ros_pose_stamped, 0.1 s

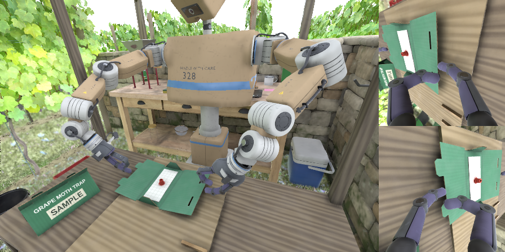R 459 -194 39, -23 55 -81, 17 84 52, 0, tips 0 1 146, 0 11 108. L 459 130 46, -7 -55 -83, -3 83 -55, 0, tips 0 0 146, 0 -11 108. Base. Camera 849 259 469, -82 -37 -43, -39 92 -6
right_pose: {position: {x: 0.4589, y: -0.1938, z: 0.0388}, orientation: {x: -0.052, y: -0.949, z: -0.282, w: 0.134}}
right_gripper: {position: 0.0000}
right_thumb: {thumb_x: 0.0000, thumb_y: 0.0006, thumb_z: 0.1463}
right_index: {index_x: 0.0000, index_y: 0.0112, index_z: 0.1085}
left_pose: {position: {x: 0.4586, y: 0.1305, z: 0.0459}, orientation: {x: 0.006, y: -0.957, z: 0.288, w: 0.039}}
left_gripper: {position: 0.0000}
left_thumb: {thumb_x: 0.0000, thumb_y: -0.0002, thumb_z: 0.1460}
left_index: {index_x: 0.0000, index_y: -0.0113, index_z: 0.1084}
base: {forward: 0.0000, left: 0.0000, turn_left: 0.000}

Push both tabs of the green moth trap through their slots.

right_pose: {position: {x: 0.4595, y: -0.1920, z: 0.0331}, orientation: {x: -0.054, y: -0.946, z: -0.292, w: 0.132}}
right_index: {index_x: 0.0000, index_y: 0.0117, index_z: 0.1086}
left_pose: {position: {x: 0.4586, y: 0.1290, z: 0.0405}, orientation: {x: 0.010, y: -0.953, z: 0.300, w: 0.040}}
left_index: {index_x: 0.0000, index_y: -0.0117, index_z: 0.1089}
base: {forward: 0.0002, left: -0.0001, turn_left: 0.000}
